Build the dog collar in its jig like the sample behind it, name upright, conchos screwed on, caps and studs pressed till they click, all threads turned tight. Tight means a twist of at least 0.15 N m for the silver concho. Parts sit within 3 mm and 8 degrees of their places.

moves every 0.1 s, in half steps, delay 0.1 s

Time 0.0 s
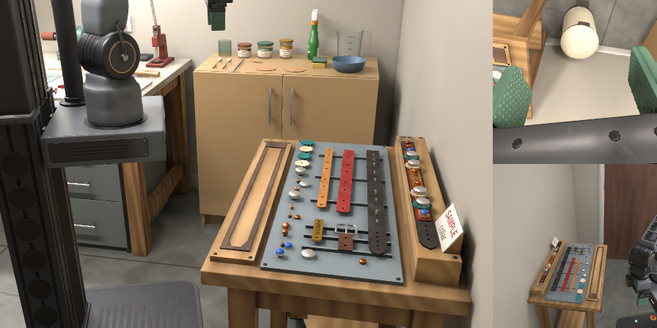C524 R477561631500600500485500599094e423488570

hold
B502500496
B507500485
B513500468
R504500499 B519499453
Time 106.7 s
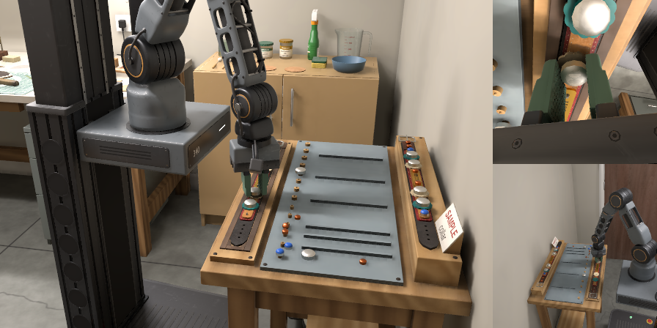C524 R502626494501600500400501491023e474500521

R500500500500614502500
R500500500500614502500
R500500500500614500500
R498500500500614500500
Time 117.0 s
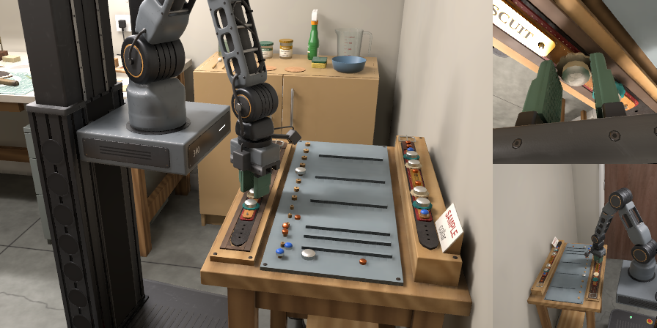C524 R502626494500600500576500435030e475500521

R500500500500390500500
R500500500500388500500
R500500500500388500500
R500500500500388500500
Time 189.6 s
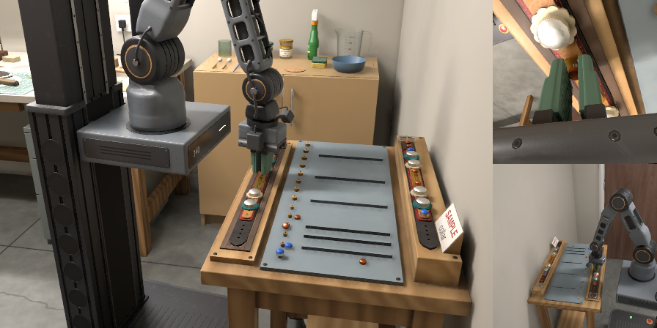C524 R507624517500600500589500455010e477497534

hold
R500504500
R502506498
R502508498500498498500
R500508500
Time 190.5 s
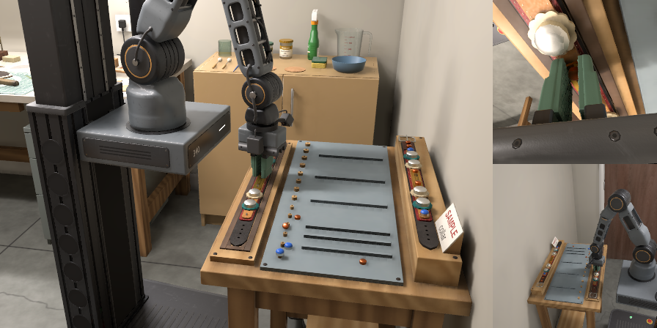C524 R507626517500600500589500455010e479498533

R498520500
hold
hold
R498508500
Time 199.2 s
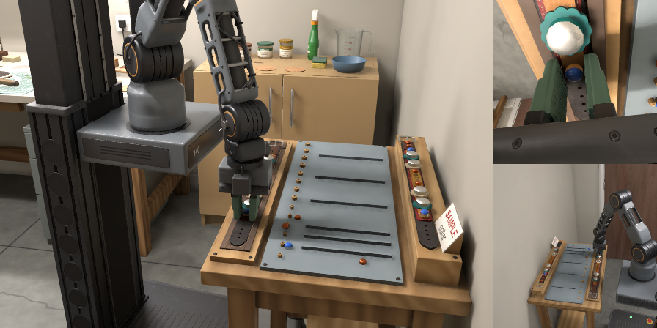C524 R497627472500600500598500480020e472506509

R502480500
hold
hold
hold
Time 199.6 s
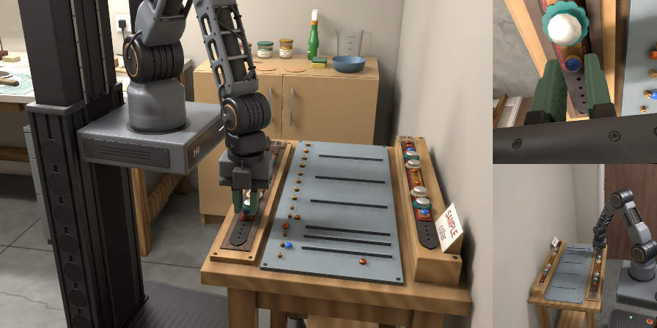C524 R497624472500600500598500480020e471504511

R500500500500500500480
hold
hold
hold
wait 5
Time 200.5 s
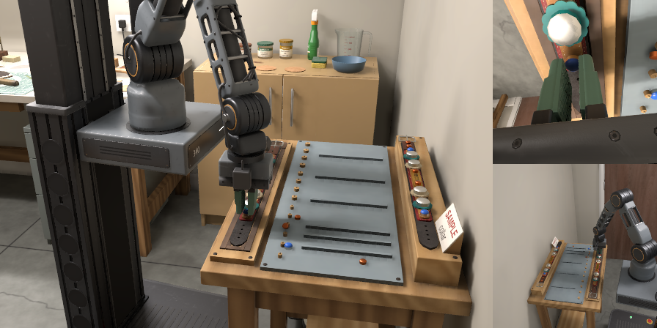C524 R497624472500600500598500480007e471504511

hold
R500502500
R500506500
R500510500
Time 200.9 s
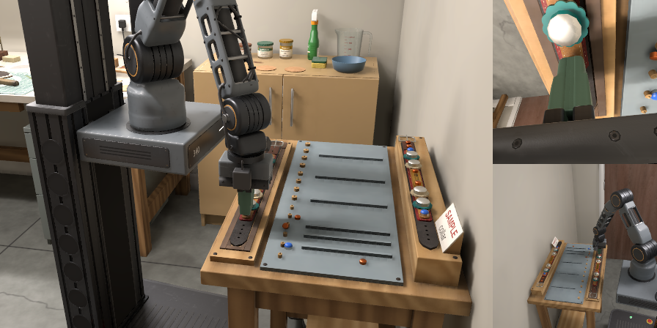C524 R497625472500600500598500480000e471504511

R500510500
R500516500
R498520500
R498522500
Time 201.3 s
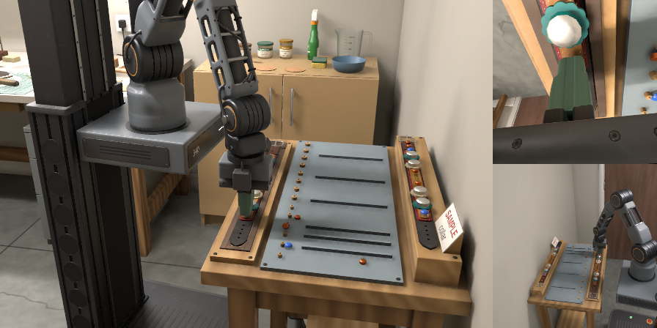C524 R497625472500600499598499480000e471505511

hold
hold
R498504500
R501488496500496502527
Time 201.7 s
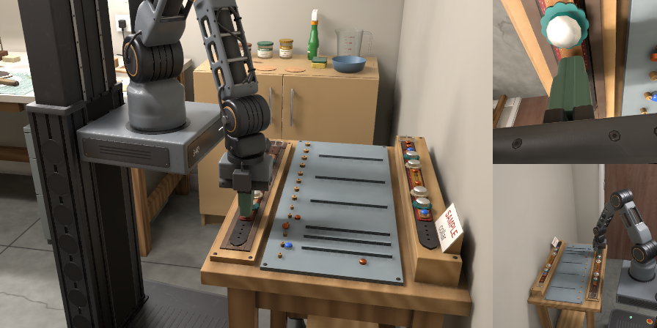C524 R497625472501600499598499480000e471505510

R517478477500474500500
R536476456500448500500
R549488440500430500500
R556496431500418500500
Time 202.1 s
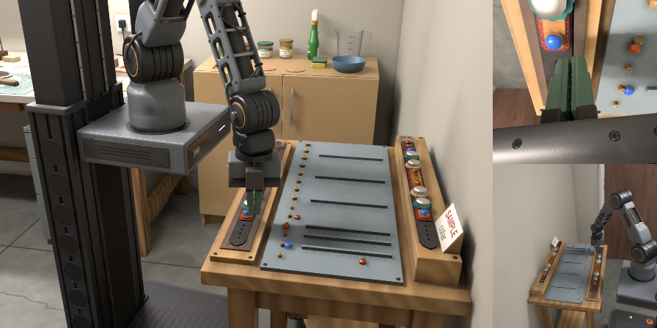C524 R502621465500600500600500507006e472505510

R552502433500414500500
R549506438500414500500
R536514456500424500500
R522522472498438498500
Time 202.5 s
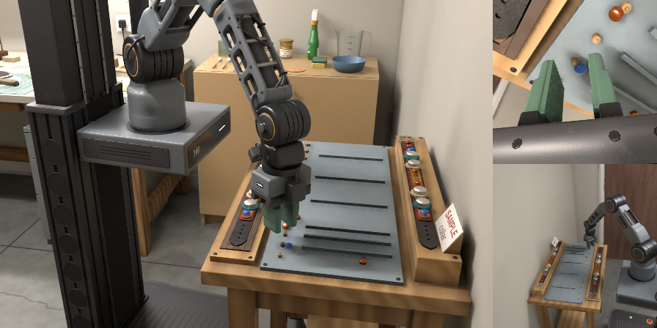C524 R514622451500600500576500565027e477514503

R510516488498464498500
hold
R500500500500498500500
hold
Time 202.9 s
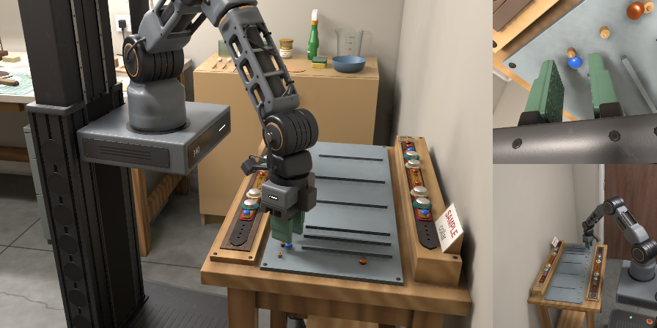C524 R516625449500600500560500580027e479518501

hold
R498514500
R498526500
R500528500
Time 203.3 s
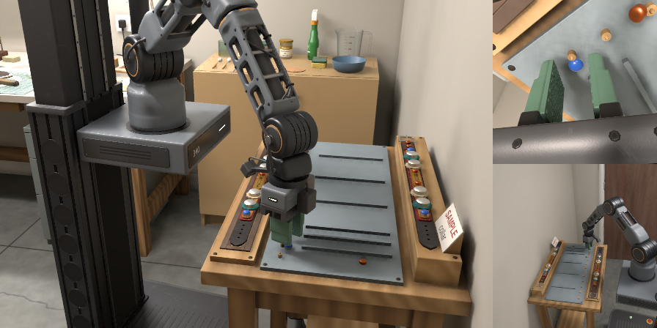C524 R515627449500600500560500580027e480519500

R500520500
R500512500
R500506500
hold
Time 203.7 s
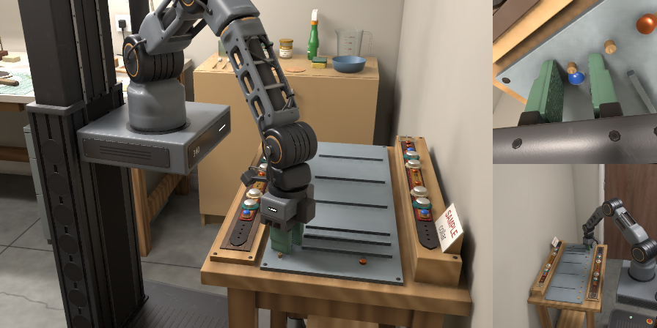C524 R515630448500600500560500580027e481521499

hold
R500500500500500500480
hold
hold
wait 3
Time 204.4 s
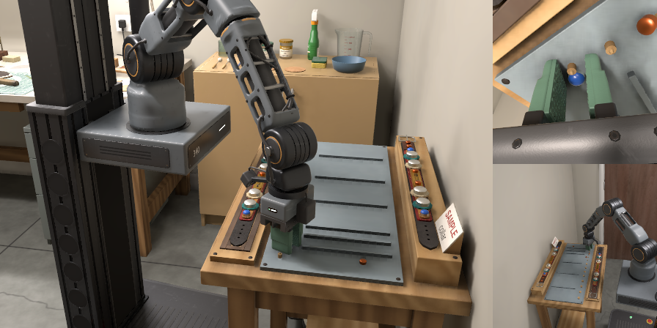C524 R515631449500600500560500580017e481522498

hold
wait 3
R500486500
R501472504500502500500
R500462526500510500500
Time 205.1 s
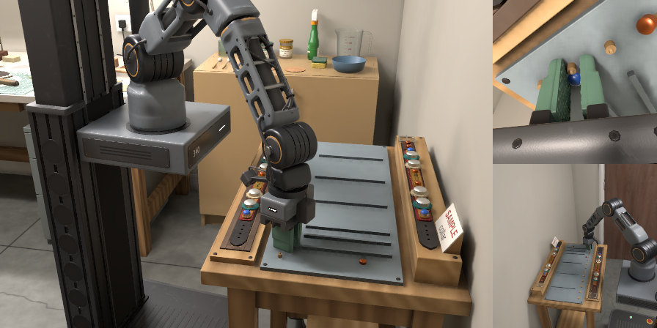C524 R515630448500600500560500580013e480521499

R500464555500518500500
R498476579500524500500
R497492596500530500500
R497498602500532500500
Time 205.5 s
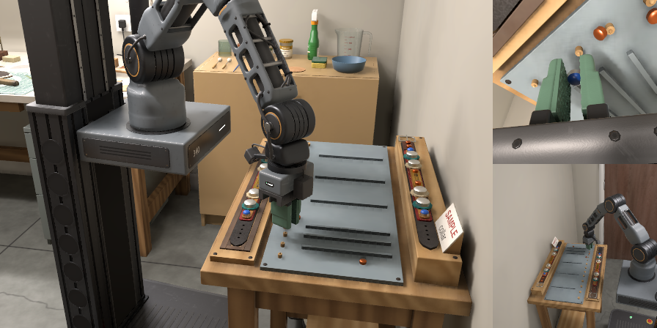C524 R515623459500600499569500572013e479512506

R498500606502532500500
R498500604502532500500
R498500604502532502500
R500500603502530502500
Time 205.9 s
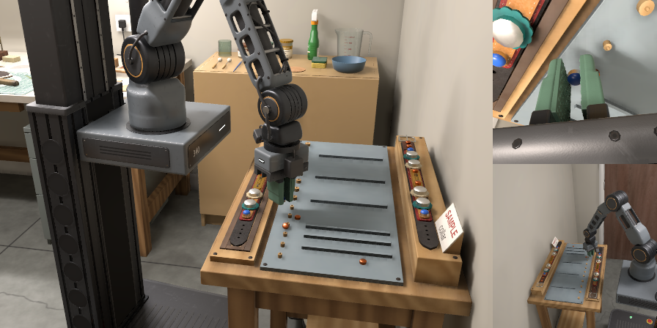C524 R515623482500600499585500553013e479504517

R500500603500530500500
R498500604500532500500
R498500604502532500500
R500500603502532500500
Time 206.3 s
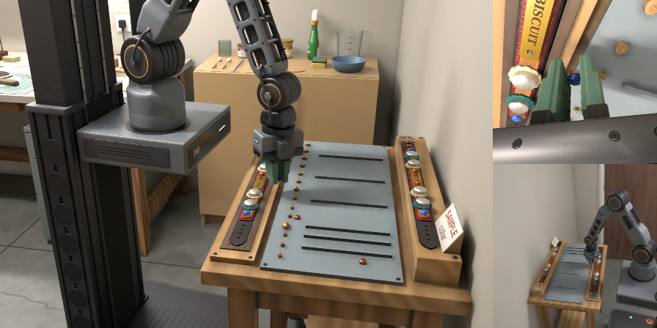C524 R514623505500600499595501532013e479499529

R500500603502532500500
R498500604500532500500
R499500601500532500500
R501500597502532500500
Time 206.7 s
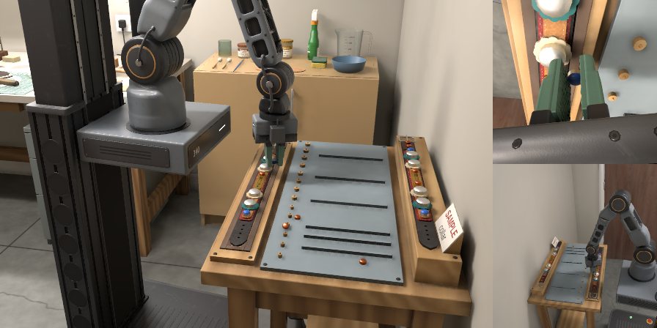C524 R514623527500600499600500508013e479497540

R500502589502532500500
R500510567502528500500
R501516544502522500500
R501512522500512500500
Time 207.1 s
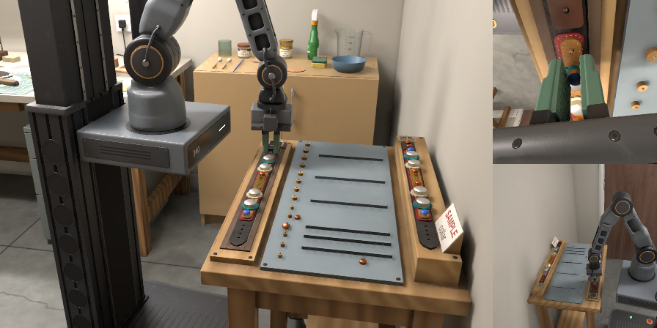C524 R513623545500600499599500487013e479496549

hold
hold
hold
hold
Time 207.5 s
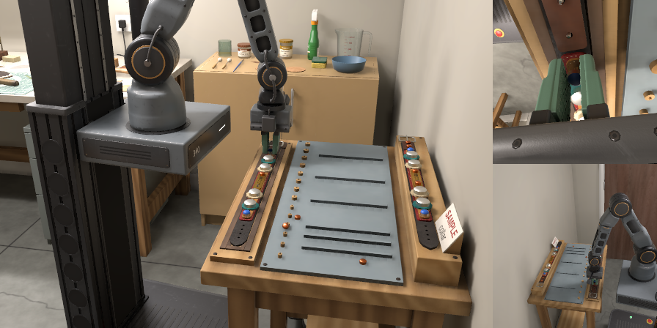C524 R513625549500600500598500480013e481497550

R500504500
R502506500
R502508500
R500508500
